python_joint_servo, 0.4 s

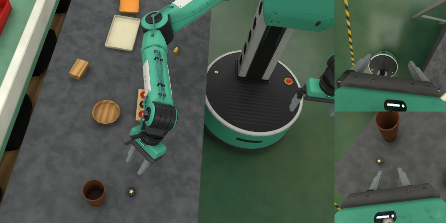R joints 78 47 -66 61 55 -82 52, 789 -542 68, 34 -29 -89, -65 -76 -1, 44. L joints 90 7 -64 79 84 -116 71, 603 -33 213, 0 0 -100, 0 -100 0, 110. Torso joints 518. Camera 1225 -471 1129, -51 0 -86, -10 99 7
right.servo_j([1.360, 0.826, -1.156, 1.071, 0.955, -1.427, 0.904])
right.gripper.move(0.044)
left.servo_j([1.571, 0.116, -1.116, 1.376, 1.473, -2.016, 1.238])
left.gripper.move(0.110)
torso.move(0.518)

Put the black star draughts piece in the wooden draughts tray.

right.servo_j([1.408, 0.605, -1.148, 0.635, 0.924, -1.285, 0.730])
left.servo_j([1.571, 0.115, -1.116, 1.378, 1.474, -2.017, 1.241])
